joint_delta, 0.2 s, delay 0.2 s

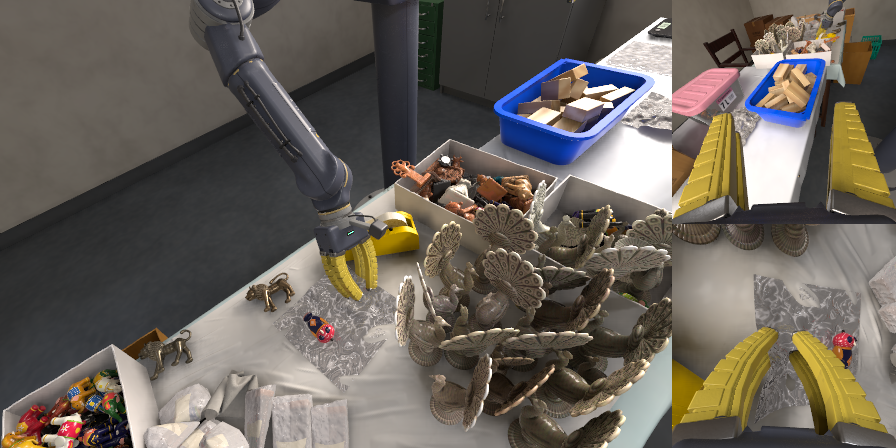R joints 74 71 -118 77 -132 25 27, 569 -704 23, 50 -20 -84, 6 -96 26, 16. L joints -16 64 8 111 -66 62 -98, 448 368 249, 39 -87 -31, -92 -38 -9, 110. Camera 890 -912 613, -61 35 -71, 63 76 -15

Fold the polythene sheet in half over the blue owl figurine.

R486501520514415532548493 L500500500500500500500501
